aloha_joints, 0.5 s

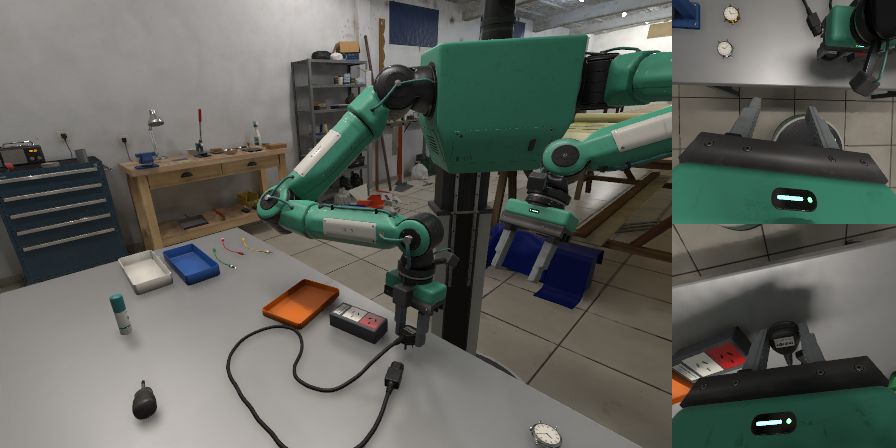R joints 19 48 -47 122 40 -95 -78, 421 -267 37, 7 -7 -99, 76 65 1, 39. L joints 92 16 -115 124 -132 53 -113, 422 -78 174, 26 -42 -87, -84 -54 1, 61. Torso joints 779. Camera 988 -386 481, -94 -3 -34, -1 100 -5
[1.600, 0.279, -2.000, 2.156, -2.302, 0.928, -1.977, 0.55, 0.325, 0.846, -0.816, 2.121, 0.700, -1.658, -1.354, 0.35, 0.779]

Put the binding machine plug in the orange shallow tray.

[1.597, 0.278, -2.001, 2.156, -2.306, 0.930, -1.974, 0.55, 0.322, 0.993, -0.693, 2.288, 0.875, -1.729, -1.358, 0.00, 0.780]
